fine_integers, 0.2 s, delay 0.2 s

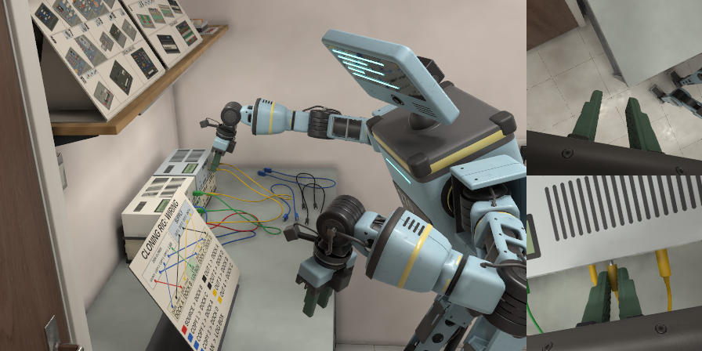R 571 -674 127, 36 -11 -93, -29 -96 0, 10. L 449 373 224, 18 -23 -96, -80 -59 0, 29. Base. Camera 667 1359 900, -12 -92 -37, -99 15 -5
57077,-67397,12698,30010,-4411,5769,1026,44908,37330,22407,26631,-13451,4043,2935,0,0,0

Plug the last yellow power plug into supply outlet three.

58356,-67827,12605,29949,-4418,5893,72,45003,37275,22356,26631,-13449,4022,2935,-18,10,-2
